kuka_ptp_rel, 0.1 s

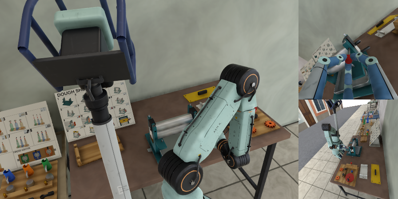R joints 76 43 144 97 96 -26, 271 -245 172, 99 11 -6, -2 -34 -94, 10, tips 0 -12 145, 12 7 146, -11 6 146. Torso joints 251. Base. Camera -534 196 978, 80 -19 -57, -29 -95 -10

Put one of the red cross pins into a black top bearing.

PTP_REL {A1 -1.70, A2 -0.28, A3 -0.34, A4 1.77, A5 0.04, A6 0.65}
GRIP(31.3)
